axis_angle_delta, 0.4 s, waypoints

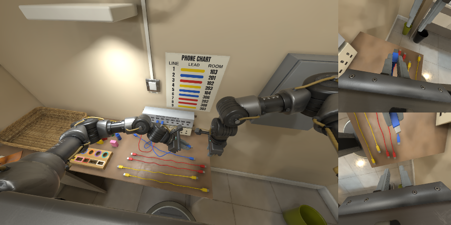R 418 -165 1015, 0 0 -100, 100 -4 0, 26. L 447 -52 986, 9 -76 -64, -99 -11 0, 14. Base. Camera 130 10 1572, 69 9 -72, 12 -99 0

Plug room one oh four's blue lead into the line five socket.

right position: -0.2 -3.1 1.4; rotation: 0.57 0.61 -0.55 0.5
left position: 4.5 4.6 0.0; rotation: 0.00 0.01 1.00 18.0; gripper: 0.0
base: 0.0 0.0 0.0
